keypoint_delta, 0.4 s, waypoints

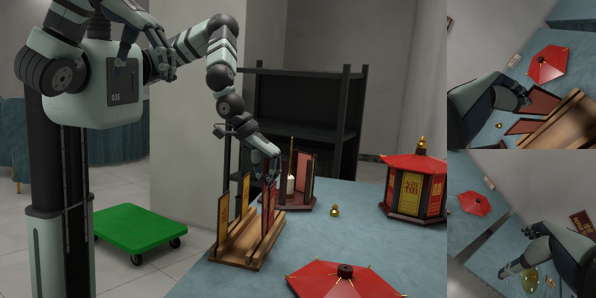R -126 29 644, 0 100 0, 93 0 -37, 81, tips 13 -10 103, 18 89 104, 3 90 105, -11 90 102. L 113 288 936, 3 100 -2, -93 4 36, 0, tips 13 -32 104, 18 -45 105, 3 -44 105, -11 -42 102. Base. Camera 487, 1 22 97, 100 -4 0

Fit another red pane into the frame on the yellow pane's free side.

R499500501500499499500499499 L504388510500500500500500499t501488496i499507498m500502499r500501499 B500500500
